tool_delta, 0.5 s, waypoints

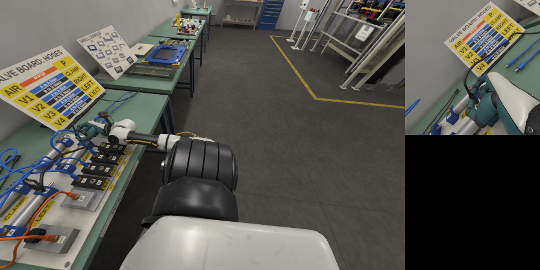R -543 493 390, -77 21 -60, -62 0 79, 2, tips 18 33 107, 20 57 107, 7 45 63, -10 44 56, -22 42 51. Base. Head -85 49. Camera 577, 3 76 65, 100 -4 0

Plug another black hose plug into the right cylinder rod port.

R496498503500501500498t502512493i501489494m500501499r500500500l500500499 B500500500
